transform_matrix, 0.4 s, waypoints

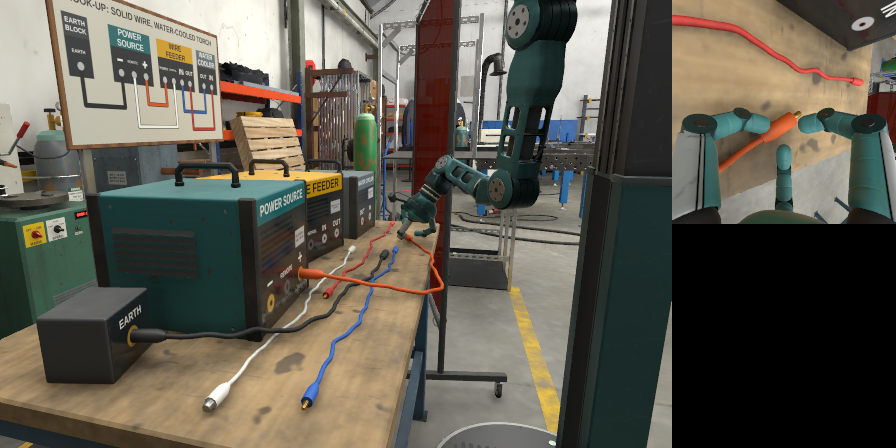R 364 -309 27, 37 -49 -79, -46 -83 31, 36, tips 0 -26 137, 23 13 136, -23 13 137. Base. Camera 233 1003 344, 26 -94 -22, -96 -27 -1
matrix: 0.811 -0.455 0.367 0.364 -0.245 -0.834 -0.494 -0.309 0.531 0.311 -0.788 0.027; gripper: 0.036; thumb: 0.000 -0.026 0.137; index: 0.023 0.013 0.136; middle: -0.023 0.013 0.137
base: 0.000 0.000 0.000

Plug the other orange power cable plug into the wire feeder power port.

matrix: 0.809 -0.462 0.364 0.369 -0.251 -0.831 -0.497 -0.316 0.532 0.311 -0.788 0.004
